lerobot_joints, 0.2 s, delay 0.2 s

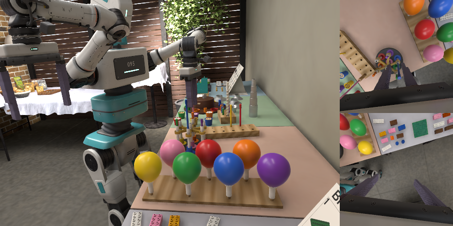R joints 123 -7 83 96 56 96 87, 310 -521 409, 0 0 -100, 0 -100 0, 128. L joints 114 24 -105 100 -68 82 77, 428 72 277, 0 0 -100, 10 -100 0, 36. Torso joints 387. Base. Camera 946 -825 550, -56 78 -29, 82 56 -8
{"right_j1.pos": 123.1, "right_j2.pos": -7.0, "right_j3.pos": 83.0, "right_j4.pos": 95.8, "right_j5.pos": 55.9, "right_j6.pos": 96.4, "right_j7.pos": 87.1, "right_grip.pos": 100, "left_j1.pos": 114.5, "left_j2.pos": 24.2, "left_j3.pos": -104.6, "left_j4.pos": 100.0, "left_j5.pos": -68.5, "left_j6.pos": 82.4, "left_j7.pos": 77.2, "left_grip.pos": 28, "t1.pos": 386.8, "forward.pos": 0.0, "left.pos": 0.0, "turn_left.pos": 0.0}

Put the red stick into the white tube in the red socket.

{"right_j1.pos": 123.2, "right_j2.pos": -7.0, "right_j3.pos": 82.9, "right_j4.pos": 95.8, "right_j5.pos": 55.9, "right_j6.pos": 96.5, "right_j7.pos": 87.1, "right_grip.pos": 100, "left_j1.pos": 112.3, "left_j2.pos": 30.3, "left_j3.pos": -107.9, "left_j4.pos": 90.0, "left_j5.pos": -70.7, "left_j6.pos": 83.9, "left_j7.pos": 61.0, "left_grip.pos": 28, "t1.pos": 386.6, "forward.pos": -0.2, "left.pos": 0.0, "turn_left.pos": 0.0}
